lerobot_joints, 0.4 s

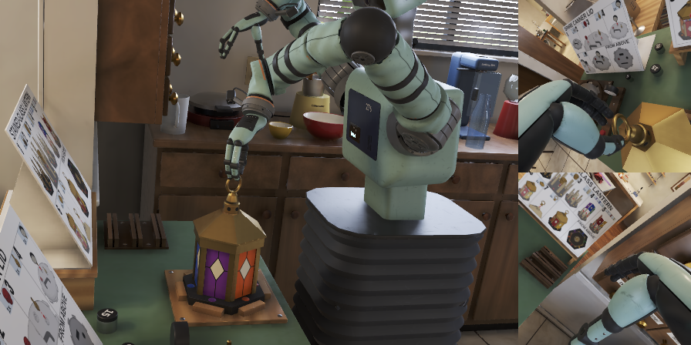R joints 129 96 -75 134 -110 106 -147, 347 -226 448, 0 0 -100, 100 0 0, 81, tips 13 -10 103, 18 89 104, 3 90 105. L joints 127 60 -110 123 123 -108 172, 433 193 276, -1 -1 -100, -55 -83 2, 24, tips 13 -21 104, 18 -58 105, 4 -57 106. Torso joints 266. Base. Camera 711 1343 649, -26 -92 -30, -97 24 11
{"right_j1.pos": 128.7, "right_j2.pos": 96.4, "right_j3.pos": -74.5, "right_j4.pos": 133.6, "right_j5.pos": -110.4, "right_j6.pos": 106.4, "right_j7.pos": -146.8, "right_grip.pos": 100, "right_thumb_x.pos": 12.6, "right_thumb_y.pos": -10.4, "right_thumb_z.pos": 103.3, "right_index_x.pos": 17.8, "right_index_y.pos": 89.0, "right_index_z.pos": 104.3, "right_middle_x.pos": 3.4, "right_middle_y.pos": 89.6, "right_middle_z.pos": 105.3, "left_j1.pos": 127.1, "left_j2.pos": 59.6, "left_j3.pos": -110.3, "left_j4.pos": 123.1, "left_j5.pos": 123.2, "left_j6.pos": -108.0, "left_j7.pos": 172.5, "left_grip.pos": 30, "left_thumb_x.pos": 12.6, "left_thumb_y.pos": -20.7, "left_thumb_z.pos": 104.0, "left_index_x.pos": 17.5, "left_index_y.pos": -57.6, "left_index_z.pos": 105.0, "left_middle_x.pos": 3.7, "left_middle_y.pos": -57.4, "left_middle_z.pos": 105.5, "t1.pos": 265.8, "forward.pos": 0.0, "left.pos": 0.0, "turn_left.pos": 0.0}

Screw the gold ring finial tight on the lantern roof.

{"right_j1.pos": 128.6, "right_j2.pos": 96.1, "right_j3.pos": -74.6, "right_j4.pos": 133.6, "right_j5.pos": -110.4, "right_j6.pos": 106.3, "right_j7.pos": -146.6, "right_grip.pos": 100, "right_thumb_x.pos": 12.6, "right_thumb_y.pos": -10.3, "right_thumb_z.pos": 103.3, "right_index_x.pos": 17.8, "right_index_y.pos": 89.0, "right_index_z.pos": 104.3, "right_middle_x.pos": 3.4, "right_middle_y.pos": 89.6, "right_middle_z.pos": 105.3, "left_j1.pos": 140.1, "left_j2.pos": 48.0, "left_j3.pos": -130.8, "left_j4.pos": 119.6, "left_j5.pos": 124.6, "left_j6.pos": -88.4, "left_j7.pos": 170.3, "left_grip.pos": 30, "left_thumb_x.pos": 12.8, "left_thumb_y.pos": -21.2, "left_thumb_z.pos": 104.8, "left_index_x.pos": 17.5, "left_index_y.pos": -57.7, "left_index_z.pos": 105.0, "left_middle_x.pos": 3.2, "left_middle_y.pos": -57.7, "left_middle_z.pos": 105.4, "t1.pos": 266.1, "forward.pos": -0.1, "left.pos": 0.1, "turn_left.pos": 0.0}
